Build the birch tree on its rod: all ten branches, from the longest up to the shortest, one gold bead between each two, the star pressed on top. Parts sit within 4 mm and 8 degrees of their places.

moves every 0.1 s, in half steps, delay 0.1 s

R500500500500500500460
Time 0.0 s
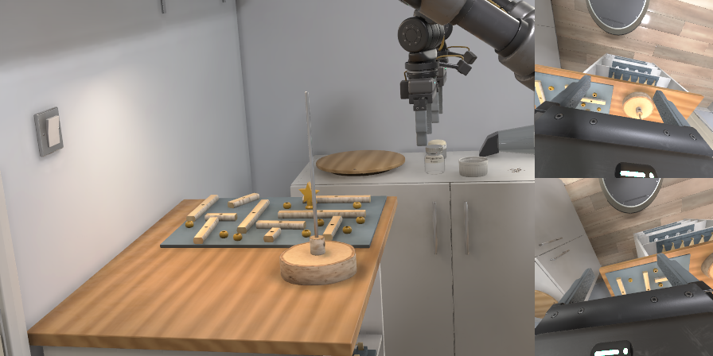C514 R598594736500600500472500404110e615507793 L577592667500600500472500404110e562506609

R500500500500528500460 L499496490500496500500
R500500500500572500460 L497488475500492500500
R500500498500604500460 L495478457500486500500
R500500498500614500460e504494498 L493470439500480500500
R500500498500616500465 L492462427500476500500e536484411
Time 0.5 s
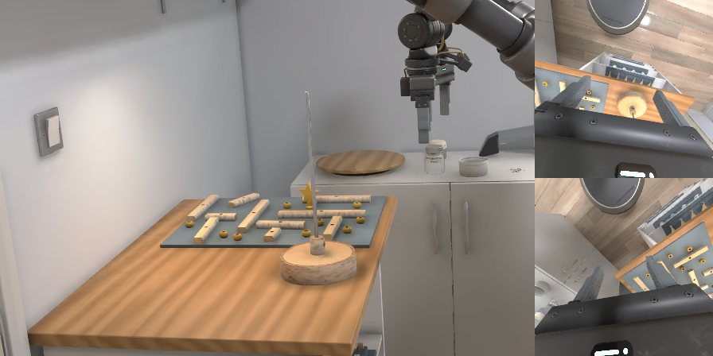C514 R598595736500600500427500431067e615507793 L577589661500600500480500402110e563505603

R502498500500616500500 L491460419500474500500e553474405
R502498500500616500500 L491460420500474500500e558476408
R502500500500616500500 L492462427498474500500e559480418
R500500500500586500500 L492470443498480500500e549486441
R500500502500542500500 L492478459498486500500e533492459
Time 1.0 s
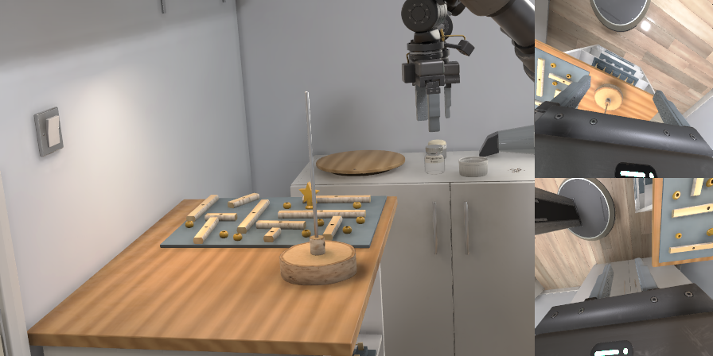C514 R598594736500600500405500530039e616505793 L574579640500600500503500400110e579500577

L496488477500492500500e519496478
L499496490e509498491
R500500500
hold
hold
B501500502
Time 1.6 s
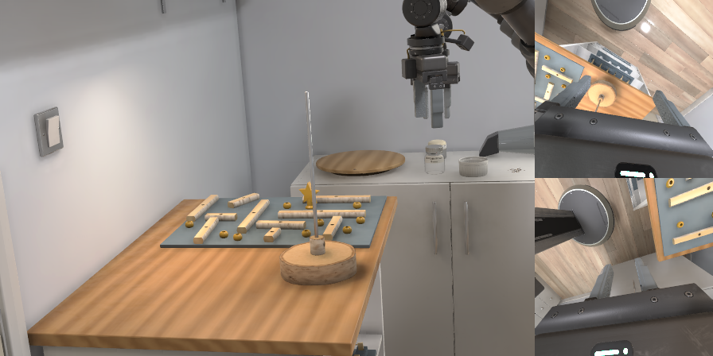C514 R598594736500600500406500534039e616505793 L574577637500600501507501400110e581499574

B504500511
B511500528
R496500498 B518501547
L494502495 B523501560
B524501564
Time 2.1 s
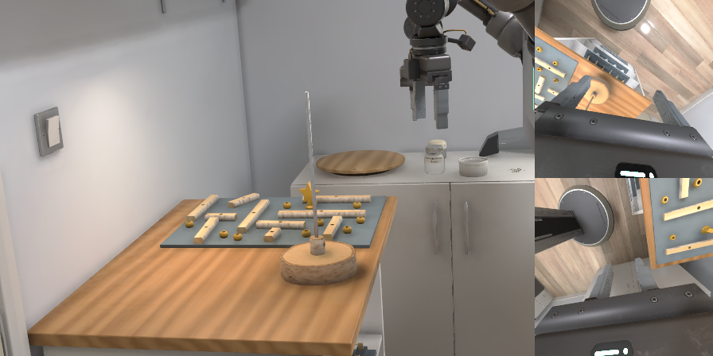C514 R585594728500600500403500523039e596505786 L573577627500600500519500402110e587499565

B523501561
B520501554
B514501538
B508500519
L502498504
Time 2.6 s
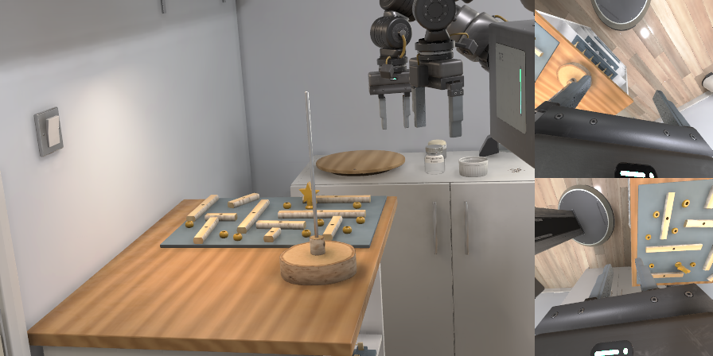C514 R569594714500600500400500507039e571505774 L573577613500600501534501406110e598499554

R504500504
L502498504
hold
hold
R483508504498500500500
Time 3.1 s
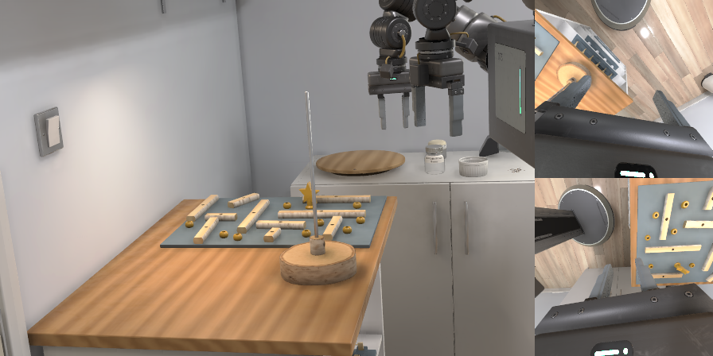C514 R569594715500600500400500507039e571505775 L573577613500600501534500406110e597499555

R468518515494502501500
R449528523488504501500
R434536529484504500500
R420542533480504502500
R411548538477504504500
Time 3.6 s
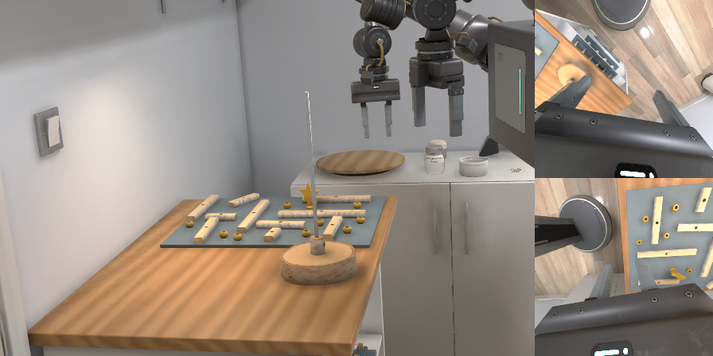C514 R558601720500600491400501509039e569513783 L573577614500600501534501406110e597499555

R407550540475506505500e510570572
R407550540473506505500
R407548540471506505500
R405550540471506505500
R405550540471508507500
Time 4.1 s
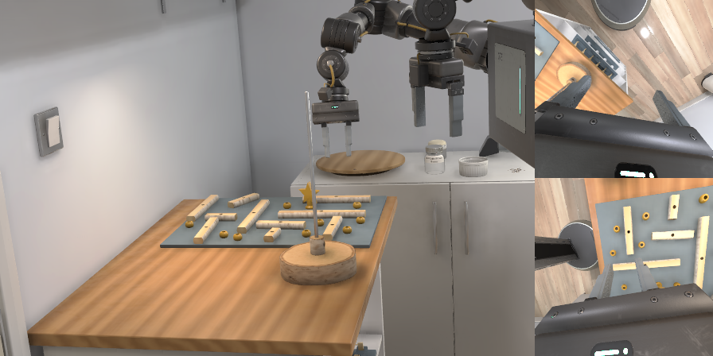C514 R532615730497594466401501514039e571535802 L573577614500600501534501406110e597499555

R405550540471508507500
R405550540471506507500
R405550540471506509500
R405548538473506509500
R405548538475506507500
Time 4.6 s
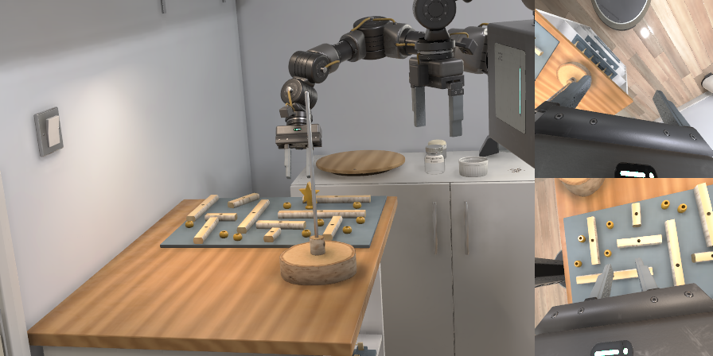C514 R508628740490583445402501519039e570552806 L573577614500600501534501406110e597499555

R403548538475506507500
R407548536477506508500
R420542531483504506500
R435532523487504505500
R454520515
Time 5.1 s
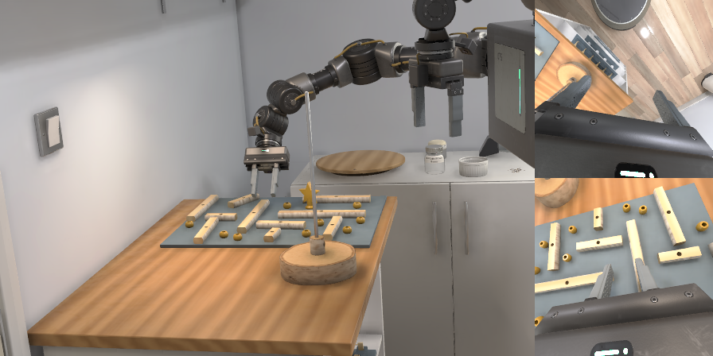C514 R488638749485572433403500523039e563564797 L573577614500600501534500406110e597499555

R473512507
R488504501
R496502500
hold
hold
hold
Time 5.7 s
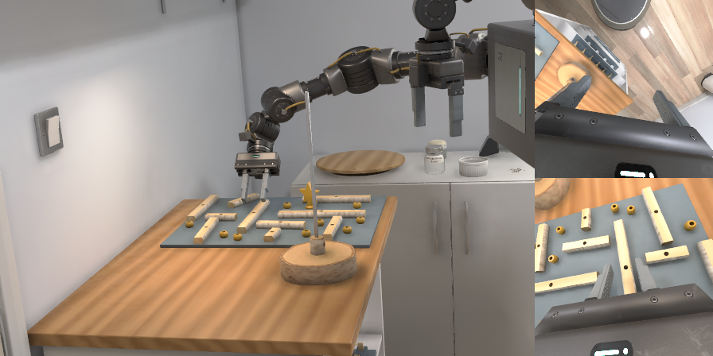C514 R483641750483571431403500524039e559568790 L573577613500600501534500406110e597499555

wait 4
R499512492
R498528486
R498540484
R497538490
R499530494
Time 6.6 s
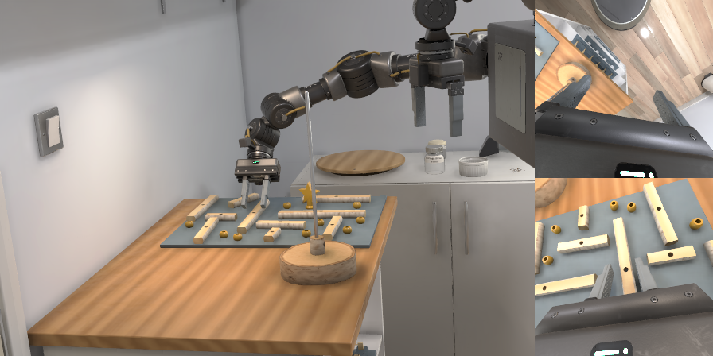C514 R482645748483571431403500524039e558571788 L573577613500600501534500406110e597499555

R498516498
R500506500
hold
hold
R500500500500500500460
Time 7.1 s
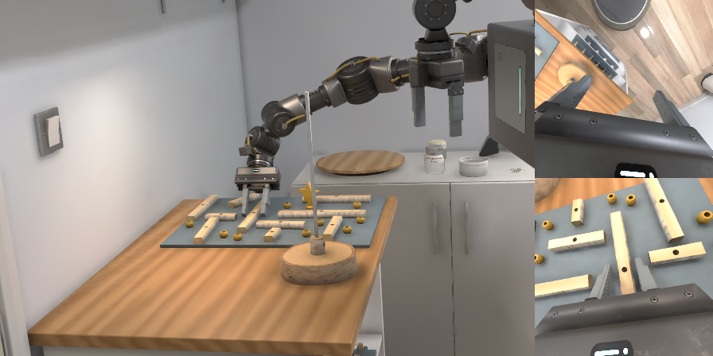C514 R482650747483571431403500524039e558574786 L573577613500600501534500406110e597499555

hold
hold
hold
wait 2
R500478498
R503456494
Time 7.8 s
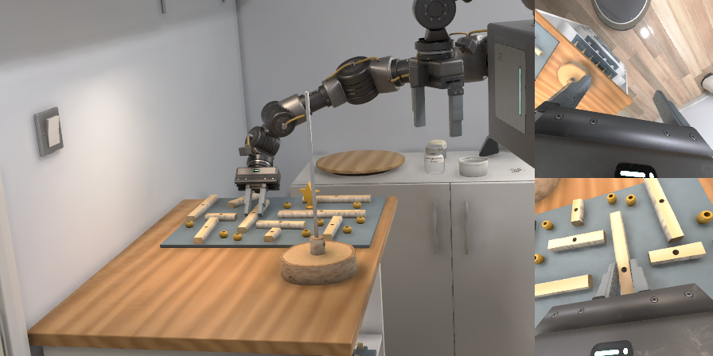C514 R482650747483571431403500524024e558573786 L573577613500600501534500406110e597499555

R506432483
R512422467
R516412449
R521414440
R523416434
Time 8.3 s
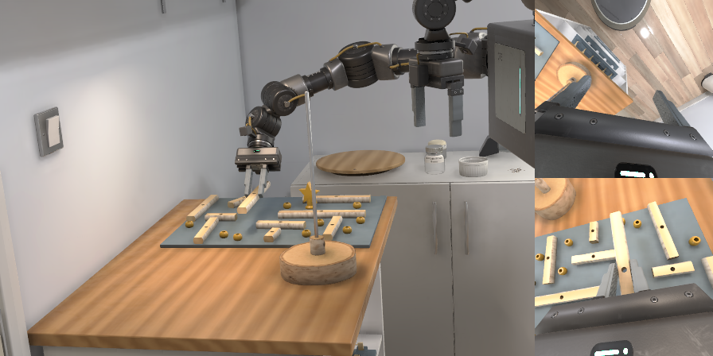C514 R485631739483571432403500524024e561561794 L573577614500600501534500406110e597499555

R524418430
R524418430
R524418428
R524420428
R524418428
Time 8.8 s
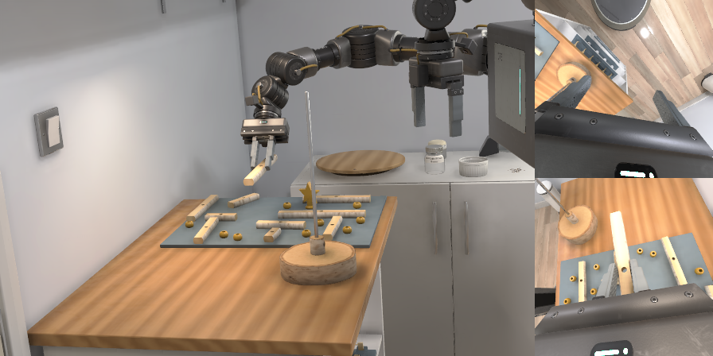C514 R490613724483571432403500524024e562552795 L573577614500600501534500406110e597499555

R524418430
R524418428
R524418426e493450471
R524418428
R524418430
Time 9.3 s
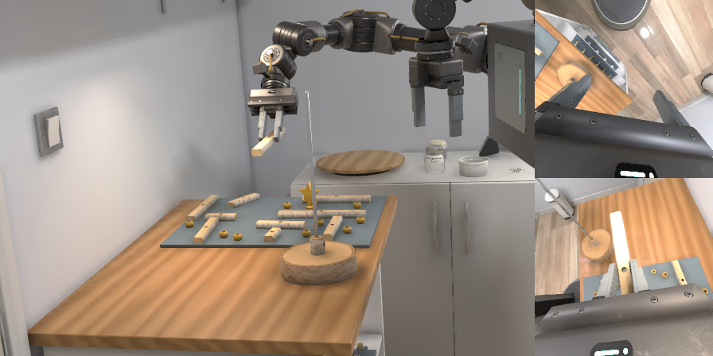C514 R497590703483571432403500524024e561539788 L573577614500600501534500406110e597499555

R524418430
R524420428
R524422428
R524422424
R524424424
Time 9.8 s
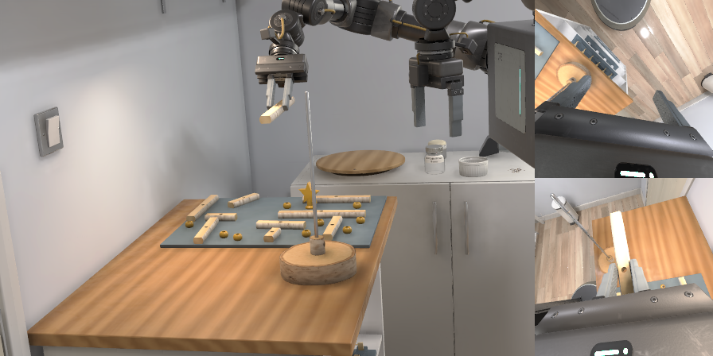C514 R503571687483571431403500524024e559529780 L573577614500600500534500406110e597499555

R527430418
R529438417
R527458422
R521476434
R515490453
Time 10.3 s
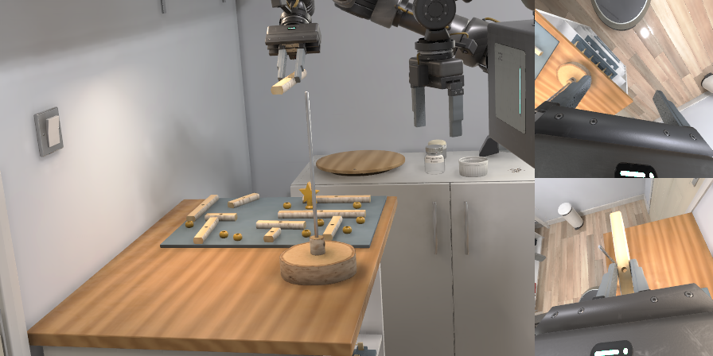C514 R510555665483571432403500524024e558518762 L573577613500600501534500406110e597499555

R509496473
hold
R502500498
hold
hold
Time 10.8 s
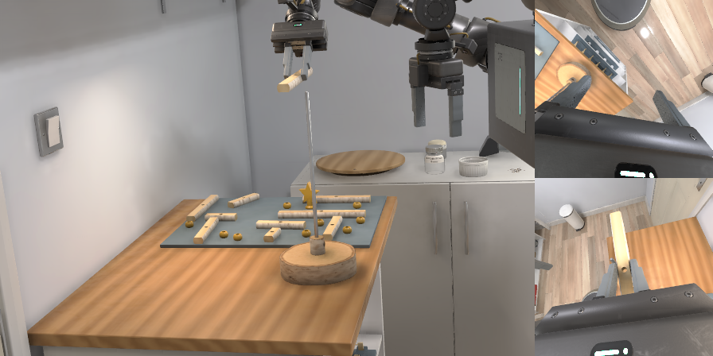C514 R512554660483571431403500524024e558517759 L573577613500600501534500406110e597499555

hold
R506500485
R513500471
R519500460
R519500458
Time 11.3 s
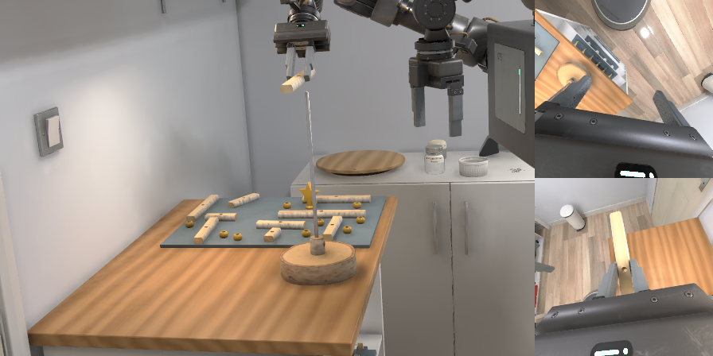C514 R514554655483571431403500524024e558517756 L573577614500600501534500406110e597499555

R516508466
R510514479
R505520492
R502522498
R500532502
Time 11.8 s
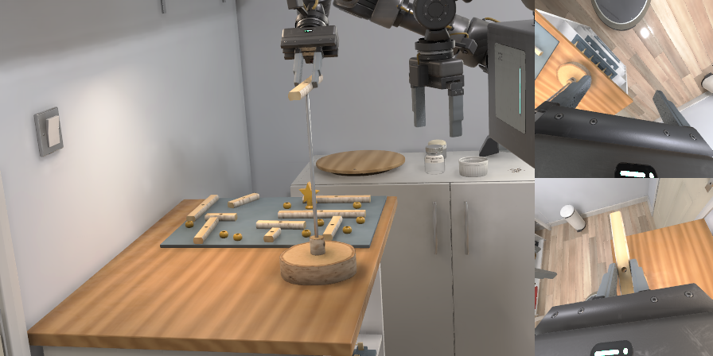C514 R517558650483571431403500524024e556519753 L573577613500600501534500406110e597499555

R500546500
R500564500
R500580500
R500594502
R500604502e481560508
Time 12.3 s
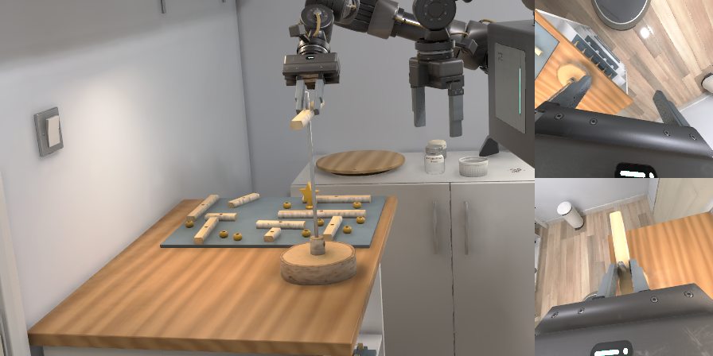C514 R517573650483571432403500524024e553527755 L573577613500600501534501406110e597499555

R500606502e483562508
R502608500e483568504
R502610500e485570504
R500610500
R500608502
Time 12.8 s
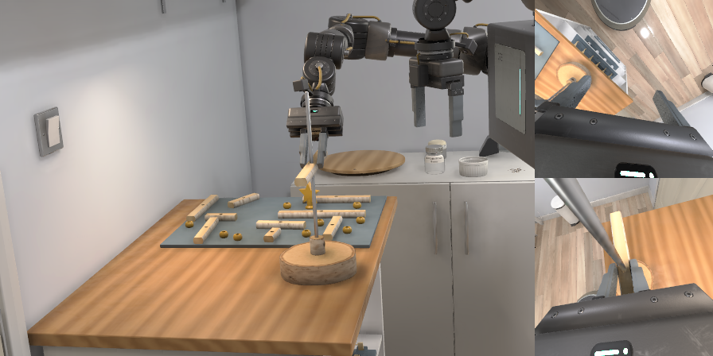C514 R517603650483571431403500523024e548547756 L573577613500600501534501406110e597499555

R500608502
R500602500
R502594500
R502578500
R500558502
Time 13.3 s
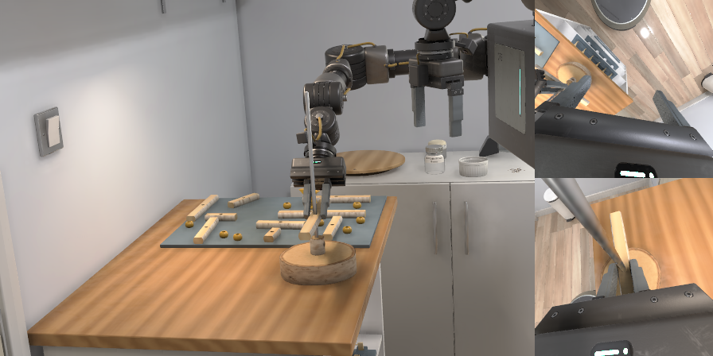C514 R517628650484571431403500524024e547564755 L573577613500600501534500406110e597499555

R500534500
R500520502
hold
hold
hold
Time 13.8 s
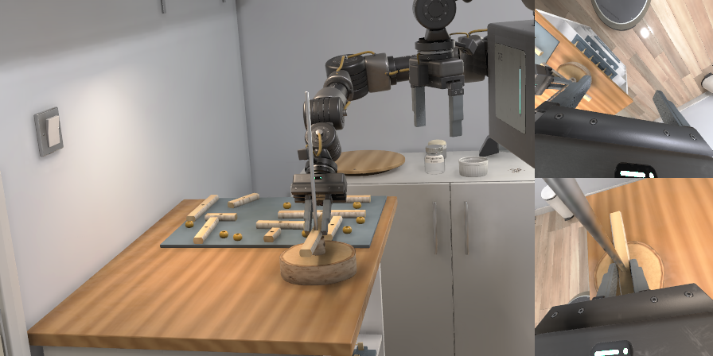C514 R517633650483571431403500524024e547568755 L573577613500600501534501406110e597499555

R502502500500500500515
hold
hold
hold
R500496502
R503488512
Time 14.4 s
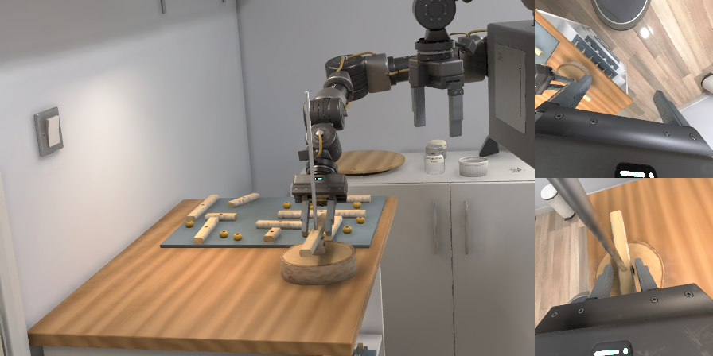C514 R517634650483571431403500524039e547568755 L573577613500600501534500406110e597499555

R505478527
R507470545
R507468563500502500500
R503472583500512500500e518472576
R497480596500522500500
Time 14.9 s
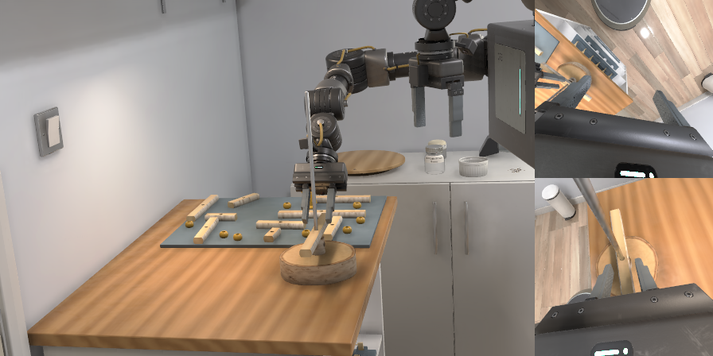C514 R518627660482571432403500525039e550563768 L573577613500600501534501406110e598500555

R495488600500530498500
R495496600500534498500
R493510598500534500500
R494526594500534500500
R494544590500534500500
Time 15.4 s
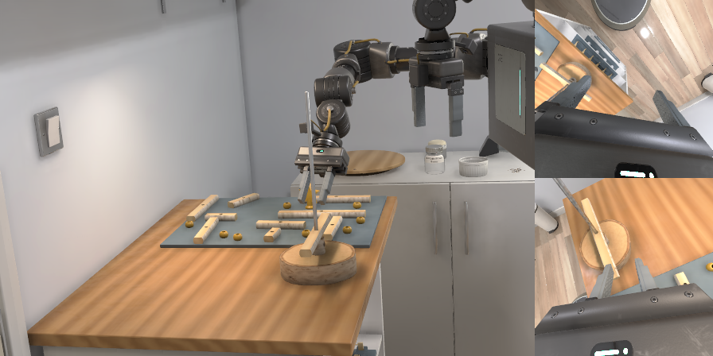C514 R516626683466571438412500548039e556562785 L573577614500600501534501406110e598500555

R495554586500532500500
R496554570500524500500e530530540
R496548554500516500500
R498534532
R500524518
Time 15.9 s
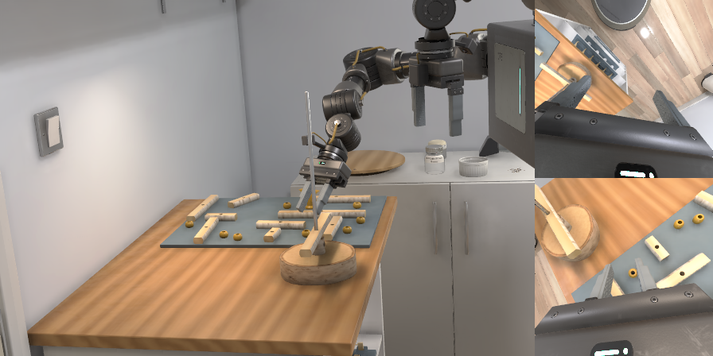C514 R515639704452571448427500568039e565571799 L573577614500600501534501406110e597499555

R499508508
hold
hold
hold
hold
R495514493
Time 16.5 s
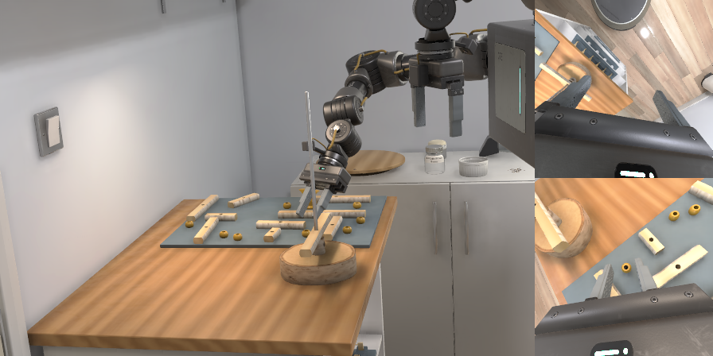C514 R515641705452571448427500568039e566572799 L573577613500600501534500406110e597499555

R491530489
R489540489
R491538493500502500500
R494530495
R498518498
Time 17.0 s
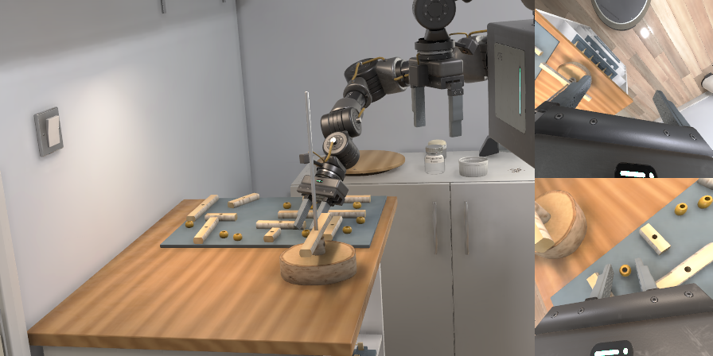C514 R512649703452571448427500568039e564578796 L573577613500600501534500406110e597499555

hold
hold
hold
R500500500500500500461
hold
hold
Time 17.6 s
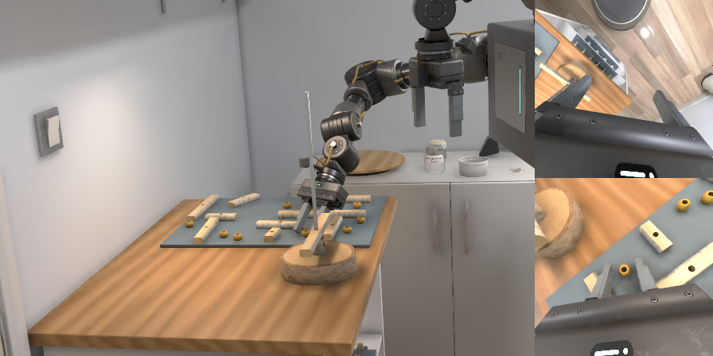C514 R512650703452571448427500568031e564578796 L573577613500600501534500406110e597499555

hold
hold
hold
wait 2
R502476500
R502452498
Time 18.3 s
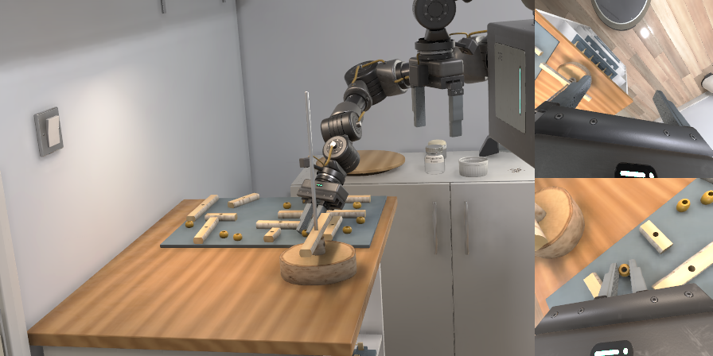C514 R512649703452571448427500568020e564578796 L573577613500600501534500406110e597499555

R501426490
R502412482e485436490
R501398472e480424480
R502390466e477416475
R504390464e479418470
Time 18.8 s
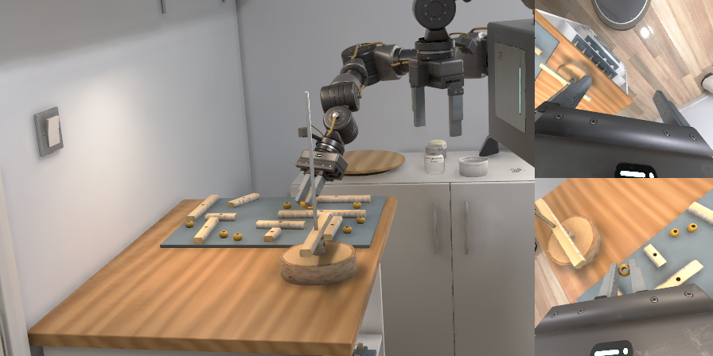C514 R513629699452570448427500568020e562565795 L573577614500600501534500406110e597499555

R504386462e484412466
R504388462
R504388462
R504390462
R504390460
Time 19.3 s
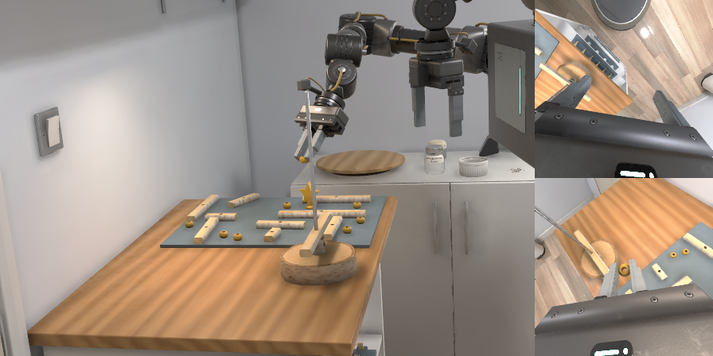C514 R514597689452571448427500568020e558540785 L573577613500600501534500406110e597499555

R502390462e507414458
R504388460
R505390458
R505394454
R506398446
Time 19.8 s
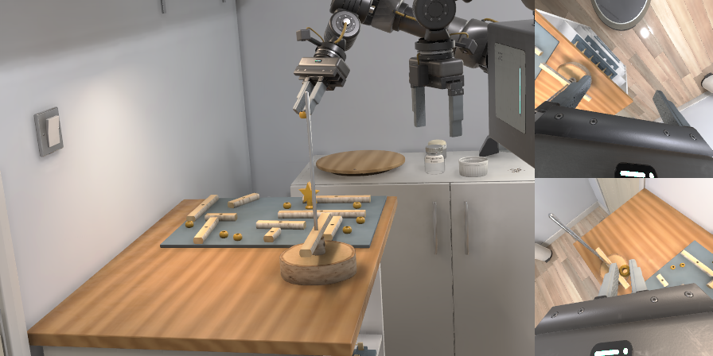C514 R515572679452571448427500568020e560524777 L573577613500600501534500406110e597499555

R507406438
R505432434
R505458436
R505482452
R503494470
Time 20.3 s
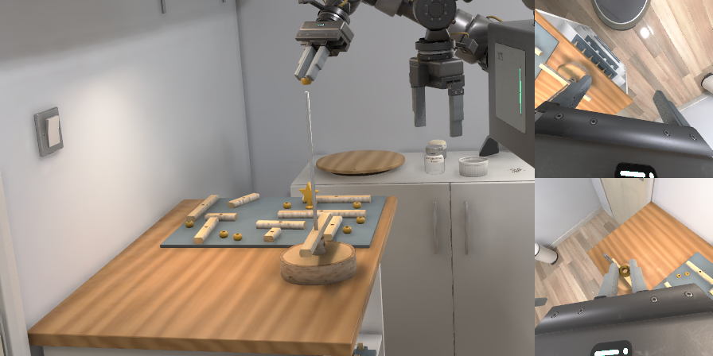C514 R517554663452571449427500568020e562510759 L573577613500600501534501406110e597499555

R502500486
hold
hold
hold
hold
R498500484
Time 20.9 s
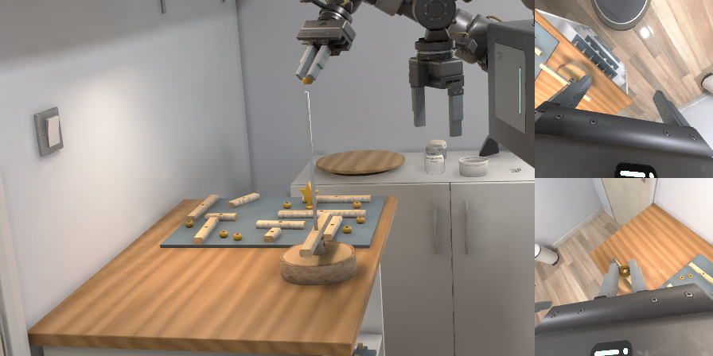C514 R517554661452571448427500568020e562510757 L573577614500600501534500406110e597499555

R496500467
R493500455
R493502453e501492454
R494508463e500496464
R496514477e496504477
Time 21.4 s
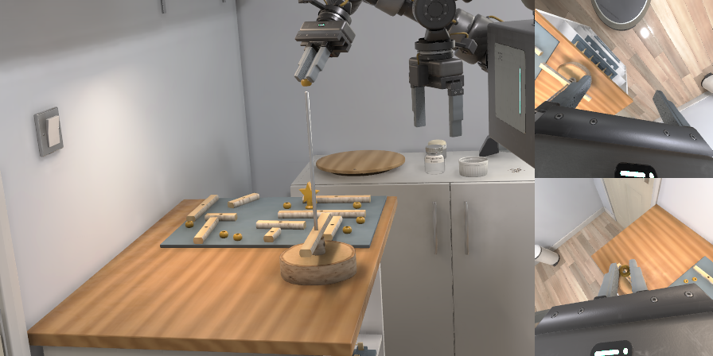C514 R516554653452571448427500568020e562509749 L573577613500600501534500406110e597499555

R499518492
R500524500
R500534502
R500546500
R500560500
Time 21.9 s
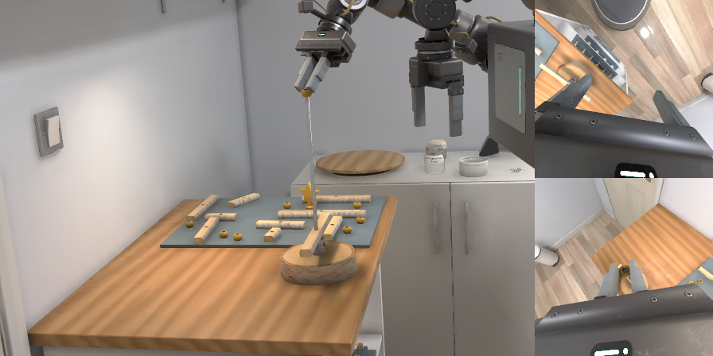C514 R516561650452571448427500568020e559513746 L573577614500600501534500406110e597499555

R500574500
R500590500
R500600500
R500604500
R500604500
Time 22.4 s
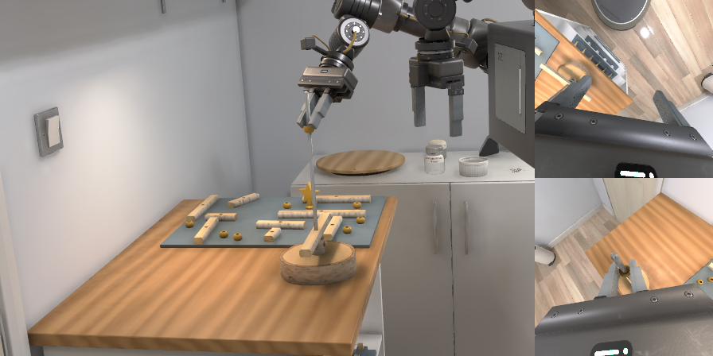C514 R516582650452571448427500568020e552527747 L573577614500600501534500406110e597499555

R500604500e478564496
R502602500
R502604500
R500604502
R500598502
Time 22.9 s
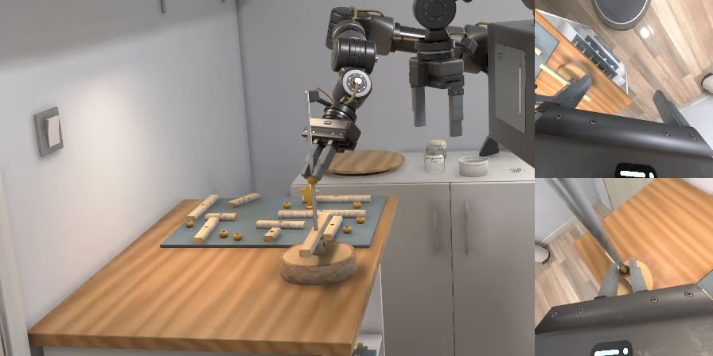C514 R516609650452571449427500569020e548545746 L573577613500600501534501406110e597499555

R500590502
R500574500
R500554500
R502534500
R502518500e500508498
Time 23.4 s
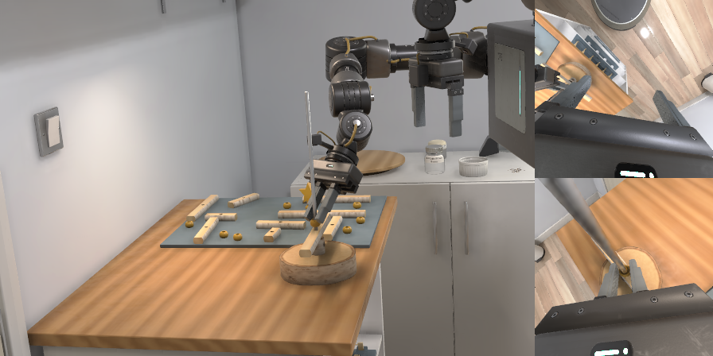C514 R515628650452571448427500568020e546558746 L573577613500600501534500406110e597499555

R502510500
hold
hold
R500510500502500498519
hold
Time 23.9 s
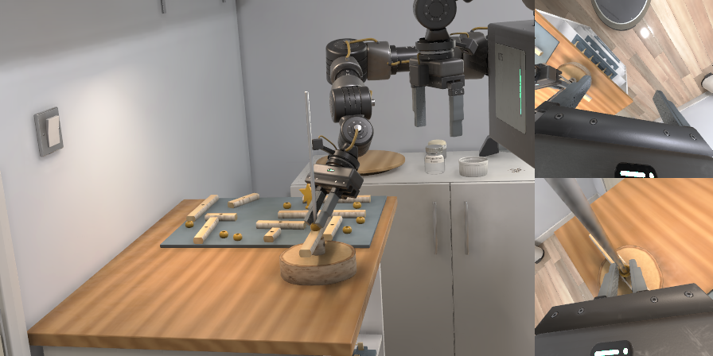C514 R515628650451570448427500569020e546558746 L573577614500600501534500406110e597499555

hold
hold
R504496502
R513486511
R519476524
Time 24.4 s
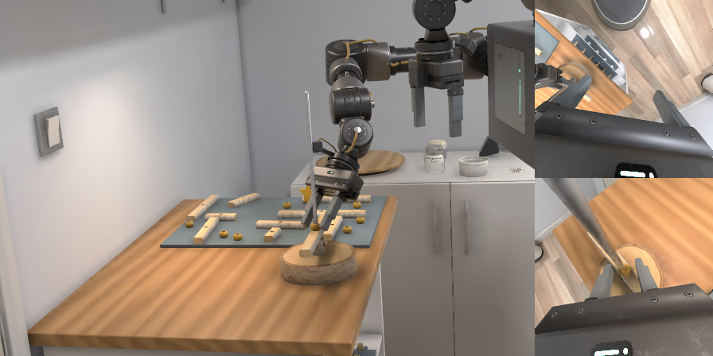C514 R516629651451571449427500569039e546558746 L573577613500600501534501406110e598499555

R523470545500504500500
R525472565500508500500
R520480589500518500500
R514490606500530498500e512470556
R512496610500538498500e512468542
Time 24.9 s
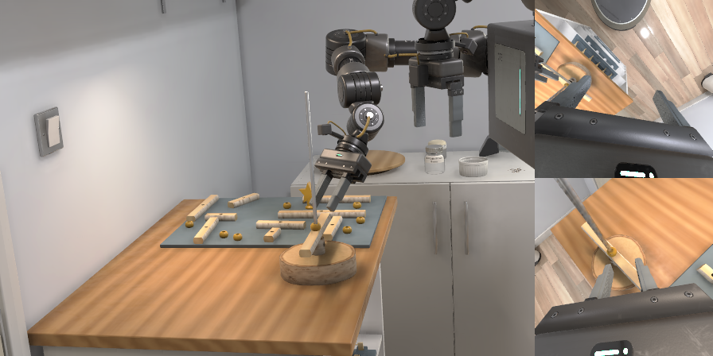C514 R522623669446571455436500577039e548551759 L573577614500600501534501406110e597499555

R508500606500540500500e508466521
R507504597500540500500
R506506595502540500500
R506510595502540500500
R508514593502540500500e501470476
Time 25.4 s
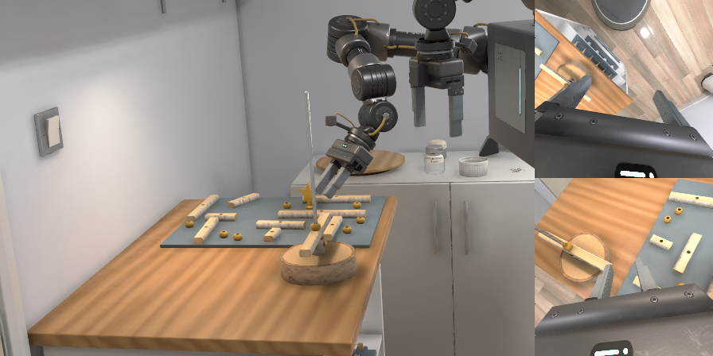C514 R523624695434571475466500594039e550544762 L573577613500600501534501406110e597499555

R508516591500540500500e502456462
R506518591502540500500e501454452
R506524593502542500500e500460444
R508530595502542500500e497480451
R507538599502542500500e494500467
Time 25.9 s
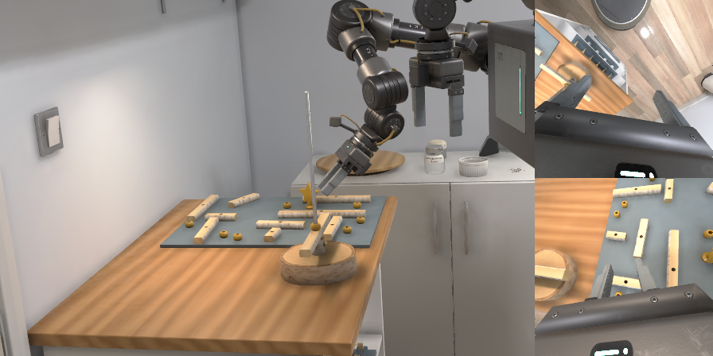C514 R525630718429570499500500600039e550536753 L573577613500600501534501406110e597499555

R507544601500540498500e497506472
R506546591500532500500e496514483
R506538571502522500500
R507528547
R503518528
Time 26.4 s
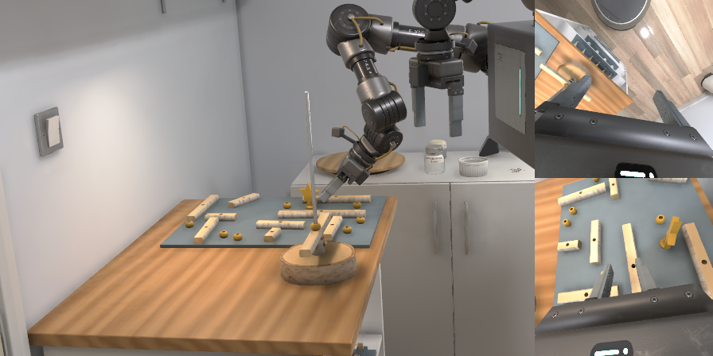C514 R526639738431571516523500597039e549540752 L573577613500600501534500406110e598499555

R502510514500502500500
hold
hold
hold
hold
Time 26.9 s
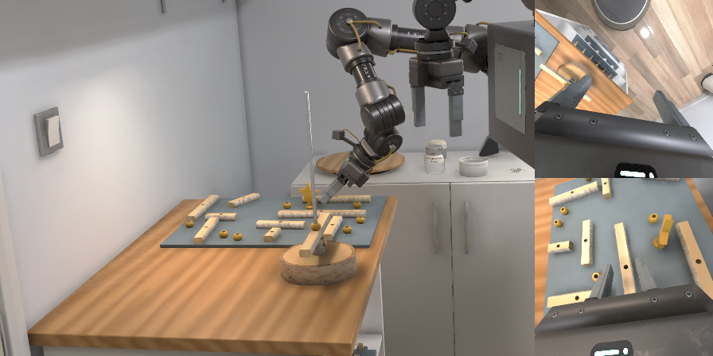C514 R527641740431571517524500597039e549541753 L573577613500600501534501406110e598499555

hold
R492514503
R485528504
R483540506
R487540505e498544532
